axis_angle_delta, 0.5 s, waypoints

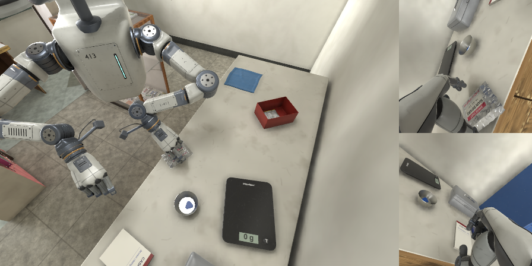R 500 -53 983, 34 10 -94, 79 51 34, 19, tips 17 23 106, 17 71 108, 6 44 74, -10 40 66, -21 39 60. L 365 166 892, -9 32 -94, -94 -34 -3, 96, tips 15 9 124, 24 -102 125, 6 -103 125, -10 -40 66, -22 -39 60. Camera 762 184 1533, -57 13 -81, 27 96 -4

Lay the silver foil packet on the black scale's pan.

right position: 0.1 0.0 0.0; rotation: 0.55 0.22 0.80 0.3; gripper: 2.0; thumb: 0.0 0.0 0.0; middle: 0.0 0.0 0.0; ring: 0.0 0.1 -0.1; little: 0.0 0.0 0.0
left position: 0.1 0.2 -3.0; thumb: 0.0 0.0 0.0; index: 0.0 0.0 0.0; middle: 0.0 0.0 0.0; ring: 0.0 0.0 0.0; little: 0.0 0.0 0.0
